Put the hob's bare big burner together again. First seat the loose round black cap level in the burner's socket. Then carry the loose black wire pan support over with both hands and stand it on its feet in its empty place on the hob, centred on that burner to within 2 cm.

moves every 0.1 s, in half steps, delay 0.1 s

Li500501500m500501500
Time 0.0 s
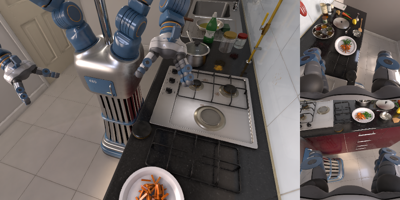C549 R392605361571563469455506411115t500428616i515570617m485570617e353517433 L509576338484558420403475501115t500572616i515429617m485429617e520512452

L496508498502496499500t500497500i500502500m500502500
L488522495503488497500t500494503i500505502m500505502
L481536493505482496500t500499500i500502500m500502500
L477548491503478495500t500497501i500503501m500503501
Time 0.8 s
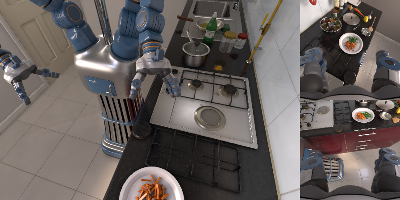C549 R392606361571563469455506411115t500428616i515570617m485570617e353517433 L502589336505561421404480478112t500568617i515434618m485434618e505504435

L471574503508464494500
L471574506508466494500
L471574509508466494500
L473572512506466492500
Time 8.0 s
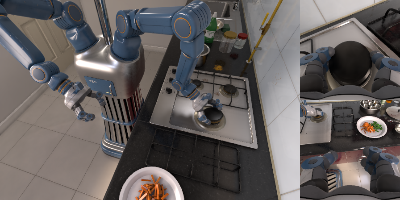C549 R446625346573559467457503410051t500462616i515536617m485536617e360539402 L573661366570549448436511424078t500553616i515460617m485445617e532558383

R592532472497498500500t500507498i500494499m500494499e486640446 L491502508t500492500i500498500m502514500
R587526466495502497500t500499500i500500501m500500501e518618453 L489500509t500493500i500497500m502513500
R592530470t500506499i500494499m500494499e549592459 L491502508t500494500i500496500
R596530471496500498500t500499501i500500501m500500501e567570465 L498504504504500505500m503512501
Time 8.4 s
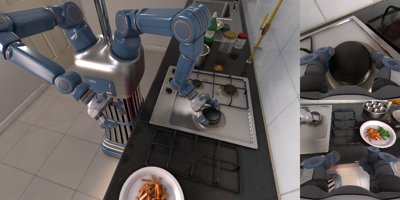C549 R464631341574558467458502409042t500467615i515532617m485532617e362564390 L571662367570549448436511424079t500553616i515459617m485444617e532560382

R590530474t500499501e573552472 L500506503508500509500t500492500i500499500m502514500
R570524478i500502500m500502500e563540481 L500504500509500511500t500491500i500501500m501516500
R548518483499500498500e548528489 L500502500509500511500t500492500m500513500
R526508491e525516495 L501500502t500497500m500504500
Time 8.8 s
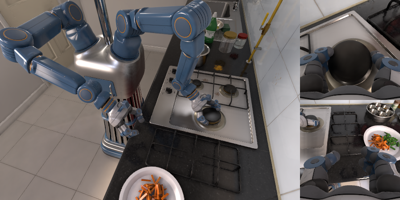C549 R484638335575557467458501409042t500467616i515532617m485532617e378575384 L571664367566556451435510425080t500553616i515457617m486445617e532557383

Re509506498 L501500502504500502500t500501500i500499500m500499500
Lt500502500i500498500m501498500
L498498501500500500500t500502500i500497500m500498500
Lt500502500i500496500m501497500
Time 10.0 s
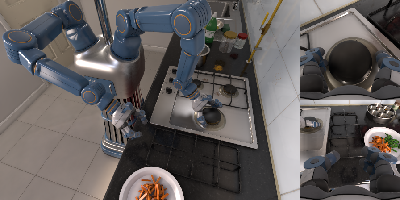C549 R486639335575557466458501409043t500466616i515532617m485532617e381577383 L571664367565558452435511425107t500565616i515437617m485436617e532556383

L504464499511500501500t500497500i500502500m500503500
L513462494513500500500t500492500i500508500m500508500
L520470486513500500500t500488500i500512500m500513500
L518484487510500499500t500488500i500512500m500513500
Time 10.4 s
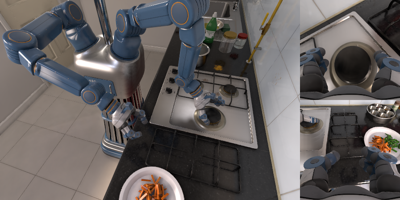C549 R486639335575557466458501409043t500466616i515532617m485532617e381577383 L573658366565561456435516426102t500563616i515439617m485439617e529548385

Lt500488500i500512500m500513500
Lt500488500i500512500m500513500
Lt500488500i500512500m500512500
Lt500488500i500512500m500512500
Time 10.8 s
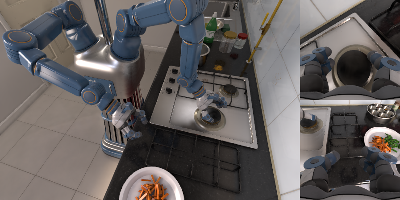C549 R486639335575557466458501409043t500466616i515532617m485532617e381577383 L575656365565563458435519427074t500549616i515452617m485453617e527545385

Lt500488500i500512500m500511500
Lt500495499i500504499m500504499
Lt500498500i500501500m500501500
Lt500498500i500501500m500501500
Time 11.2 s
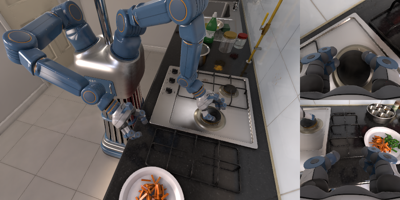C549 R486639335575557466458501409043t500466616i515532617m485532617e381577383 L575656365565563458435519427050t500537616i515464617m485465617e527545385

Lt500491498i500507499m500507499
Lt500498500i500502500m500502500
L500498500498500501500t500496499i500503499m500503499
L502498490492500506500t500502501i500500501m500500501
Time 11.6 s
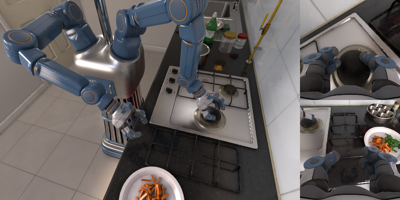C549 R486639335575557466458501409043t500466616i515532617m485532617e381577383 L575656365565563458435519427043t500532615i515467617m485467617e527545385

L505496478486500512500
L505498475483500514500
L505502478483500514500
L503508487489500509500i500501500
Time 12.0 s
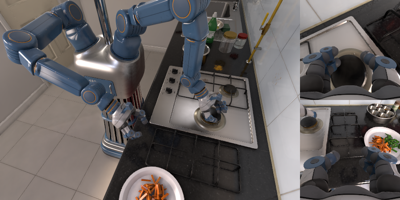C549 R486639335575557466458501409043t500466616i515532617m485532617e381577383 L576656360560564452434506425045t500534616i515467618m485467618e530545388

L497514497
L493516504
L490520503m498500500
R502500499 L490522503m497500500
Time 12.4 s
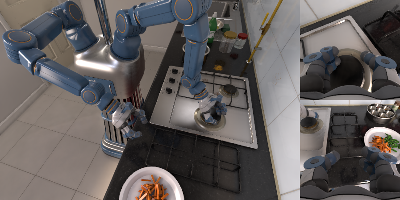C549 R486639335575557466458501409043t500466616i515532617m485532617e381577383 L575658360559564450434502425045t500534616i515467618m490467617e532547389

L487522503m492501501
L486520502m489501501
L484520503m485502501
L484520503m483503501
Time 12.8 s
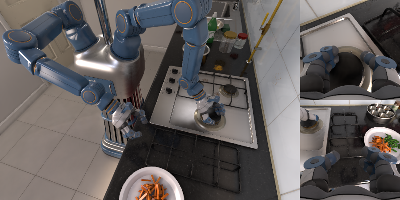C549 R486639335575557466458501409043t500466616i515532617m485532617e381577383 L574660360560563450434503425045t500534616i517467618m497465617e532549387

L485520504m480503501
L490510513507500499500m480504500
L495502525515500496500m478504500
L500500531516498491500m478503499
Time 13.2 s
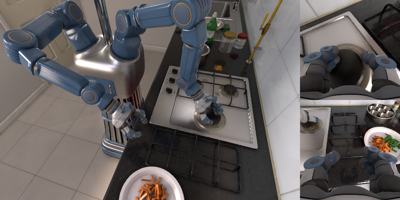C549 R486639335575557466458501409043t500466616i515532617m485532617e381577383 L572660362561563452434508426044t500534616i516468618m494468617e531549386

L503506534517498489500m480501499
L501518526512498493500m483499499
L497530521m485498500
L495540519t500497499m486497500
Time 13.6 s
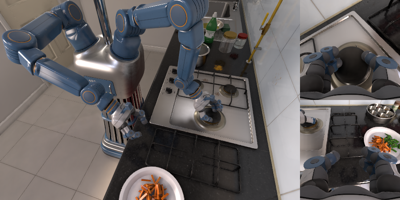C549 R486639335575557466458501409043t500466616i515532617m485532617e381577383 L572659365566561457435518426045t500537616i515468618m485471616e529549384

L494544521t500496499m486496500
L494546521m485496500
L495548522t500495500m484496501
L497548521t500497499i500501499m493499501
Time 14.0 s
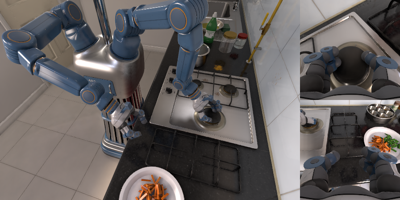C549 R485638335575557466458501409043t500466616i515532617m485532617e381577383 L572660365568558456436517425046t500536616i515468618m487469616e529552383

L498546523t500495499i500503499m496502501
L501522520t500493498i500506498m497504500
L504494517t500491498m496506500
L506468516i500505498
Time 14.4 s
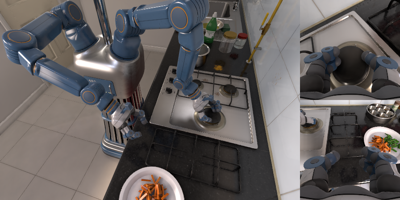C549 R486639335575557466458501409043t500466616i515532617m485532617e381577383 L572660365567560456436516425045t500537616i515470617m489469616e529551384

L504448515i500502499
L498460504t500502501i500495501m499495501
L499486498t500505502i500494502
hold
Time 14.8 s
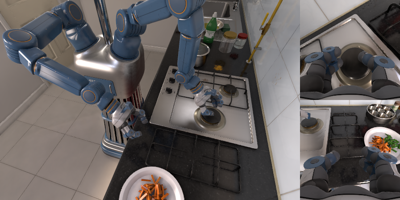C549 R486638335575557466458501409043t500466616i515532617m485532617e381577383 L572652367566563458435518426036t500530615i515472616m485471616e527542388

hold
hold
L500498503
hold
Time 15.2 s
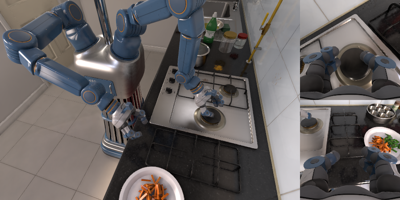C549 R486639335575557466458501409043t500466616i515532617m485532617e381577383 L572652367566563459435519426044t500534616i515468617m485468617e527541387

L501498502
hold
hold
hold
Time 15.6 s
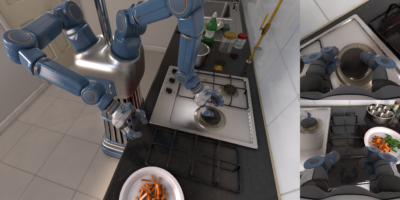C549 R486639335575557466458501409043t500466616i515532617m485532617e381577383 L572652367566563459435519426044t500534616i515468617m485467617e527541388

hold
R507504499 L501496476498498501500
R516510497500502503500 L500494450495494504500
R523516493 L501492423494490505500
